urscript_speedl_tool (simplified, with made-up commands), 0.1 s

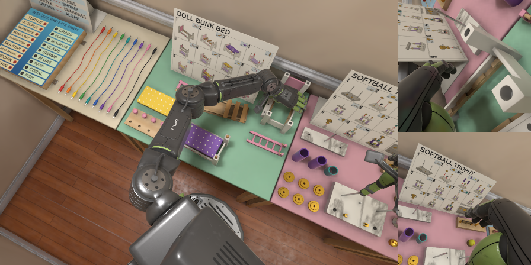R 431 623 93, 0 100 0, 75 0 66, 96, tips 15 -12 123, 21 106 124, 4 106 125, -13 107 122, -28 104 102. L 348 1001 456, 15 94 30, -89 -1 45, 96, tips 15 34 109, 21 -127 110, 4 -128 110, -12 -128 107, -30 -122 87. Base. Camera 1829, -1 95 31, 100 1 0

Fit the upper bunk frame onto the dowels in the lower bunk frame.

right: speedl(in_tool([0.000, 0.000, 0.000, 0.00, 0.00, 0.00]), a=5)
right: rq_move(0)
right: set_thumb([0.000, 0.000, 0.000])
right: set_index([0.000, 0.000, 0.000])
right: set_middle([0.000, 0.000, 0.000])
right: set_ring([0.000, 0.000, 0.000])
right: set_little([0.000, 0.000, 0.000])
left: speedl(in_tool([0.023, 0.000, 0.073, 0.00, 0.00, 0.00]), a=5)
left: rq_move(0)
left: set_thumb([0.000, 0.000, 0.000])
left: set_index([0.000, 0.000, 0.000])
left: set_middle([0.000, 0.000, 0.000])
left: set_ring([0.000, 0.000, 0.000])
left: set_little([0.000, 0.000, 0.000])
set_base([0.000, 0.000, 0.00])
